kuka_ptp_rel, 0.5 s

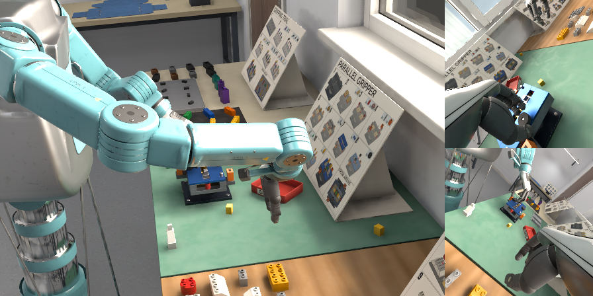R joints 71 48 -74 59 115 -75 -87, 523 -319 133, 0 0 -100, 2 100 0, 18, tips 15 24 124, 15 70 126, 6 43 74. L joints 29 24 -62 122 4 -83 49, 384 31 93, 4 -3 -100, -94 34 -5, 30, tips 15 -25 124, 24 -69 125, 7 -70 125. Torso joints 333. Base. Camera 305 -1354 773, 11 90 -42, 99 -15 -6

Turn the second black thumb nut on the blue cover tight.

R: PTP_REL {A1 0.03, A2 0.04, A3 -0.01, A4 0.16, A5 -0.04, A6 0.04, A7 0.13}
R: GRIP(18.0)
L: PTP_REL {A1 -3.34, A2 -12.87, A3 -0.22, A4 -7.50, A5 -18.25, A6 -19.17, A7 19.76}
L: GRIP(29.9)
